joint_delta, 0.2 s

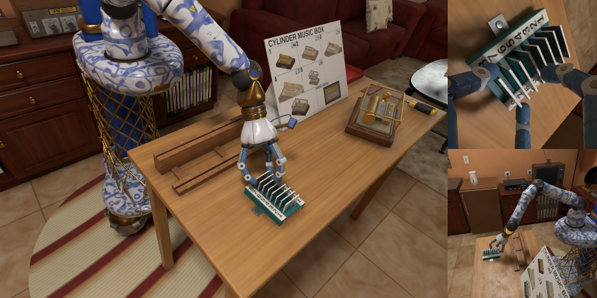R joints 17 61 42 90 -98 37 137, 710 73 62, 56 -8 -82, 43 -82 37, 52, tips 0 -36 147, 27 15 146, -30 18 146. Torso joints 537. Base. Camera 977 -313 555, -56 49 -67, 61 79 7

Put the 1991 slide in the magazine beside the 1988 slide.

R500500500500500500500498t500501500i500500500m500499500 B500500500
